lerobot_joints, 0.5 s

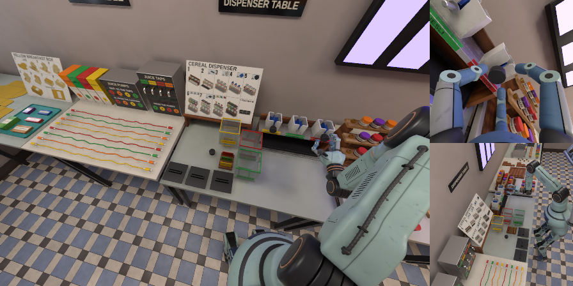R joints 53 54 120 -35 -92 66, 436 -391 141, 96 -29 0, -25 -83 49, 56, tips 0 -36 146, 31 18 146, -31 18 146. Torso joints 280. Base. Camera 45 204 721, 58 -4 -81, -7 -100 0
{"j1.pos": 52.5, "j2.pos": 54.2, "j3.pos": 119.9, "j4.pos": -35.1, "j5.pos": -92.2, "j6.pos": 66.0, "grip.pos": 39, "thumb_x.pos": 0.0, "thumb_y.pos": -35.9, "thumb_z.pos": 146.0, "index_x.pos": 31.3, "index_y.pos": 17.8, "index_z.pos": 146.1, "middle_x.pos": -30.8, "middle_y.pos": 17.9, "middle_z.pos": 146.4, "t1.pos": 279.9, "forward.pos": 0.0, "left.pos": 0.0, "turn_left.pos": 0.0}

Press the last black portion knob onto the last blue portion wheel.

{"j1.pos": 47.9, "j2.pos": 38.3, "j3.pos": 133.9, "j4.pos": -34.8, "j5.pos": -87.0, "j6.pos": 66.4, "grip.pos": 39, "thumb_x.pos": 0.0, "thumb_y.pos": -36.4, "thumb_z.pos": 145.8, "index_x.pos": 31.6, "index_y.pos": 17.8, "index_z.pos": 146.1, "middle_x.pos": -30.9, "middle_y.pos": 18.1, "middle_z.pos": 146.4, "t1.pos": 279.9, "forward.pos": 0.1, "left.pos": 0.0, "turn_left.pos": 0.0}
